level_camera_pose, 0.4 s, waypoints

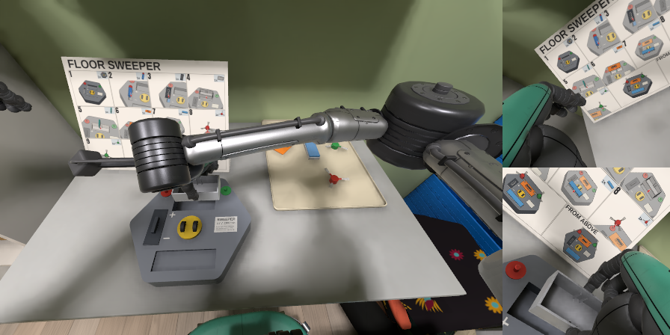R -113 336 247, 1 100 2, -7 -2 100, 28, tips 15 17 124, 15 75 125, 7 45 62, -10 43 56, -22 42 51. L -352 164 210, 0 100 0, 13 0 -99, 96, tips 15 12 123, 21 -106 124, 4 -106 125, -13 -107 122, -28 -104 102. Base. Head -7 37. Camera 448, 2 75 66, 100 -2 0
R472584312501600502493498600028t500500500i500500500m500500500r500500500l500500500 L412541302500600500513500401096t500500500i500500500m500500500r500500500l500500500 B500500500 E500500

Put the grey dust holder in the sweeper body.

R468591311501600502494498600013t500511498i502488498r500499500 L412541302500600500512500401096
